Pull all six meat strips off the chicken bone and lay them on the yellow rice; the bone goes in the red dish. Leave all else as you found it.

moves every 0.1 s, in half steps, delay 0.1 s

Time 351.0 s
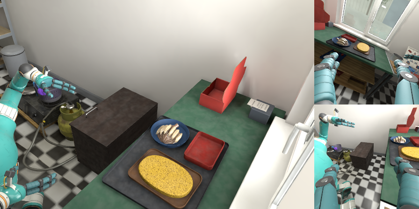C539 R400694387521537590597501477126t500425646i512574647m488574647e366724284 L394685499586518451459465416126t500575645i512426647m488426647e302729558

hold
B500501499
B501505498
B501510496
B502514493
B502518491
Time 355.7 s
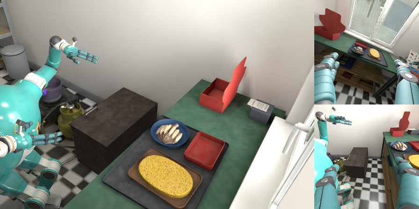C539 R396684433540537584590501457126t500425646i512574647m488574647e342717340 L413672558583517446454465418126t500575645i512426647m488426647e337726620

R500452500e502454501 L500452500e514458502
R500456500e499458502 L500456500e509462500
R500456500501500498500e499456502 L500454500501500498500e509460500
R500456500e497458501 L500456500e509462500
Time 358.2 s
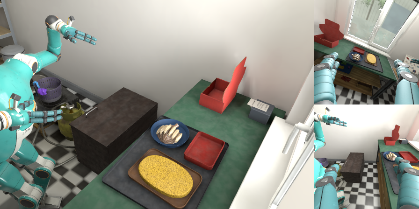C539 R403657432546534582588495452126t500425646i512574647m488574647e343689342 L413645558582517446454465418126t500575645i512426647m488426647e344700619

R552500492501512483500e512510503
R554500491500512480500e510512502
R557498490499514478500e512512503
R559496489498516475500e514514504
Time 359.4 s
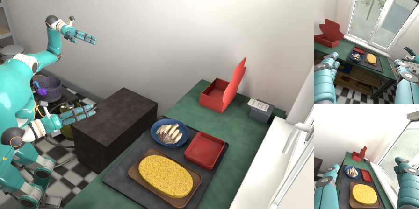C539 R441651427577496563548440437126t500425646i512574647m488574647e354696345 L414645558582517446454465418126t500575645i512426647m488426647e345700619

R528460515469510427500e531516514
R516458523465510421500e533514515
R503460532461508415500
R491468544455510408500
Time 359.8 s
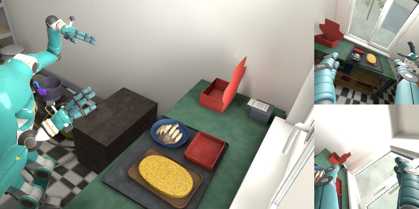C539 R447642430572469562503412452126t500425646i512574647m488574647e360699348 L414645558582517446454465418126t500575645i512426647m488426647e345700619

R479480556454510407500
R467494569451508404500
R457510577448508400500
R451526586449506398500
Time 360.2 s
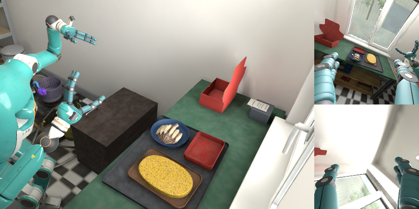C539 R441637445541448575431429489126t500425646i512574647m488574647e371700354 L414645558582517446454465418126t500575645i512426647m488426647e345700619

R449542589449504398500
R449554591450502397500
R450564587450500395500
R455570581452498396500
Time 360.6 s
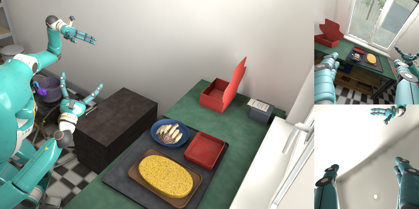C539 R429647465505462592400499506126t500425646i512574647m488574647e382698360 L414645558583517446454465418126t500575645i512426647m488426647e345700619

R466576572456496397500
R473578565458492398500
R484578556459488401500
R495574546461486402500
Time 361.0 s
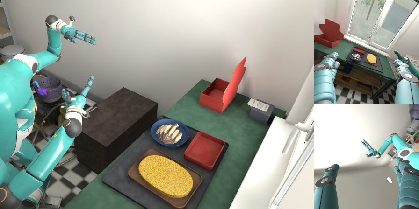C539 R421663479485493599423564493126t500425646i512574647m488574647e389694364 L414645558583517446454465418126t500575645i512426647m488426647e345700619

R506572536462484404500e539454530
R515568526463482411500e534452528
R522564519463480416500e531454529
R530558511462478418500e529454528
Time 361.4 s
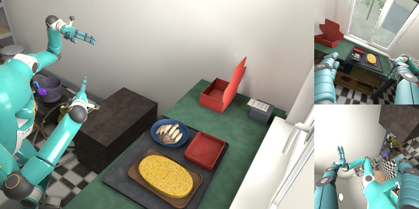C539 R422680487482533593486592464126t500425646i512574647m488574647e398686371 L414645558583517446454465418126t500575645i512426647m488426647e345700619

R536548503462476424500e525456527
R540540498465478432500e520458524
R543532493466480439500
R542524488466480443500
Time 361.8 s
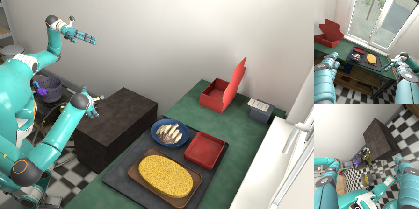C539 R432693487498566575549566443126t500425646i512574647m488574647e404675378 L414645558582517446454465418126t500575645i512426647m488426647e345700619

R542516488468480449500
R540510489469482456500
R538506488473486462500
R534502489477488468500
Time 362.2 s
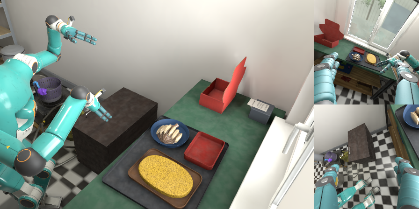C539 R440697484513579560574533441126t500425646i512574647m488574647e406670382 L414645558582517446454465418126t500575645i512426647m488426647e345700619

R527500488479490473500
R522498490483492479500
R518498493488494484500
R513498495491496490500
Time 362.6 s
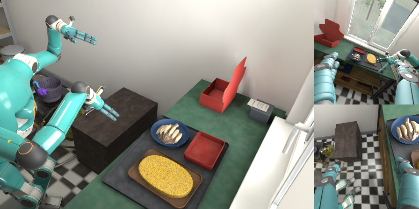C539 R447697481526583549583507444126t500425646i512574647m488574647e407666385 L414645558582517446454465418126t500575645i512426647m488426647e345700619

R505498498496498494500
hold
hold
hold
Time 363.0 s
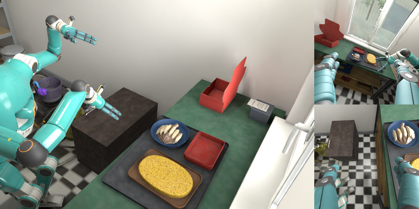C539 R449696481529584546584500446126t500425646i512574647m488574647e408665385 L414645558582517446454465418126t500575645i512426647m488426647e345700619

B505501500
B516503500
B531507499
B543510499
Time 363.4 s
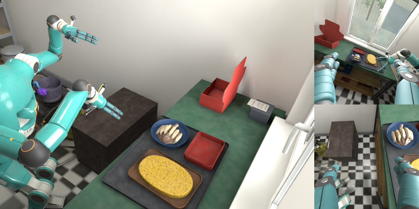C539 R455696481530583546584500446126t500425646i512574647m488574647e414665386 L419644559583517446454466418126t500575645i512426647m488426647e351700620

B553512499
B556513499
B556513499
B551512499
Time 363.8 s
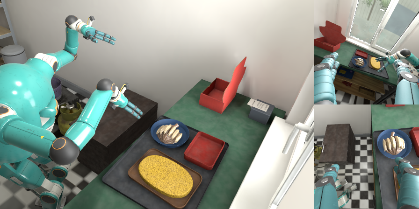C539 R477696485530584546584500445126t500425646i512574647m488574647e432665389 L442645562582517446454465418126t500575645i512426647m488426647e370700623

B543510499
B532507499
B518504499
hold
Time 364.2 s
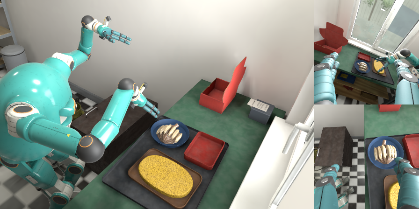C539 R496697488529584546584501445126t500425646i512574647m488574647e453665392 L461645565582518445453465419126t500575645i512426647m488426647e392700626

R492496499
B500500500
B503500500
B504501500
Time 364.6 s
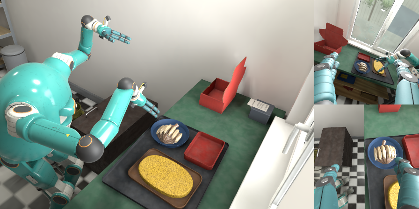C539 R495696487530584546584500445126t500425646i512574647m488574647e453665392 L460645565582517446453465419126t500575645i512426647m488426647e392700626

B505501500
B506502500
B506502500
B507502500
